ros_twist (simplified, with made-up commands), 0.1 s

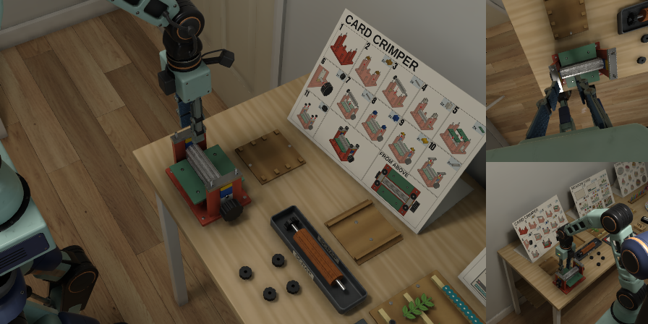R 444 -12 166, 1 0 -100, -4 -100 0, 40. Base. Camera 63 -766 1104, 35 51 -78, 83 -56 1

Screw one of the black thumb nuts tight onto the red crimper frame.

twist: {linear: {x: -0.044, y: -0.241, z: -0.003}, angular: {x: 0.00, y: 0.00, z: 0.00}}
gripper: {position: 0.040}
cmd_vel: {linear: {x: 0.000, y: 0.000}, angular: {z: 0.00}}
